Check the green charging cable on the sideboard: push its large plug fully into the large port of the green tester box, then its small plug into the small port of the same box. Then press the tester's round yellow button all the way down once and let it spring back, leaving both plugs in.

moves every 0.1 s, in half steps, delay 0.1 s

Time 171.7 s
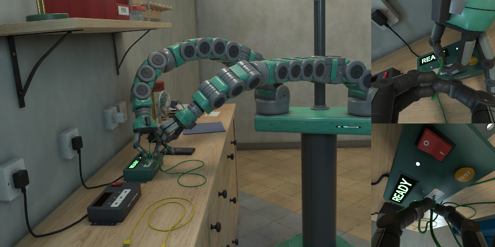C513 R462601592511584447589515543043t500491643i512596634m488506646e498516666 L474588587422562493529547583000t500508630i512497630m488497632e581539627

R499500503 L500500500
hold
R499500503
hold
hold
hold
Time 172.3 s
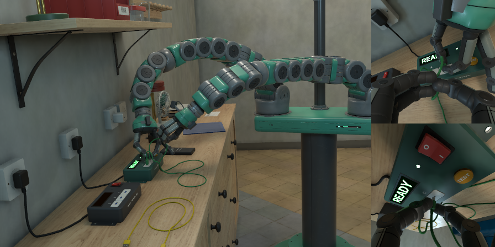C513 R461601593511584448589515543043t500491643i512596634m488506646e498516666 L474588587422562493529547583000t500508630i512497630m488497632e581539627

hold
R500502500
R500504500
hold
R500502500
R500502500
R500504500
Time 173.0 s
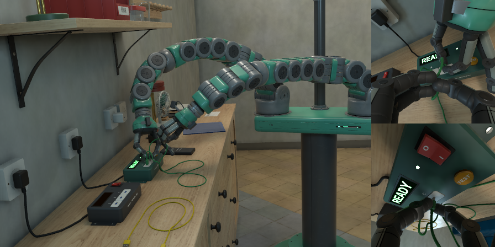C513 R461602593511584448589515543043t500491643i512596634m488506646e498516666 L474588587422562493529547583000t500508630i512497630m488497632e581539627

hold
hold
hold
R502502499496500499500
R503502501492500501500
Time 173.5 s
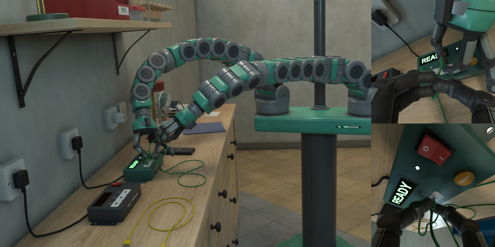C513 R461602593511584447589515542043t500491643i512596634m488506646e498516666 L474588587422562493529547583000t500508630i512497630m488497632e581539627

R503502501492500501500m500500499
R500502500492500503500
R499502498492500503500m500499500
R499502498492500503500
R502502499494500502500m500495499
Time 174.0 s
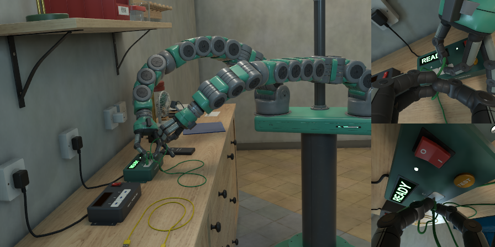C513 R461603593510580441589519541042t500493642i512596634m488508646e498516669 L474588587422562493529547583000t500508630i512497630m488498632e581539627

Rm500493498
hold
hold
hold
hold
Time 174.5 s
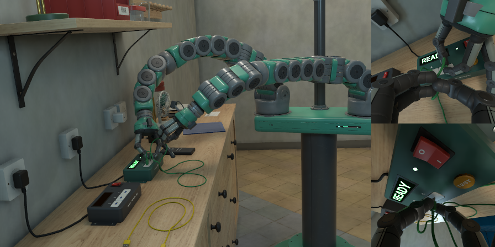C513 R462603593509579439589520541042t500493643i512596634m488507646e498516670 L474588587422562493529547583000t500508630i512497630m488498632e581539627

R499500498
R499500496
R499500496
hold
R499500498
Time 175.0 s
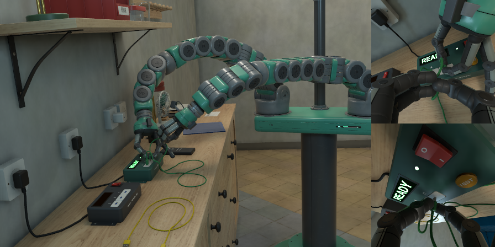C513 R461603593509579440589520541042t500493642i512596634m488507646e498516669 L474588587422562493529547583000t500508630i512497630m488498632e581539627

hold
hold
hold
hold
R497498499
hold
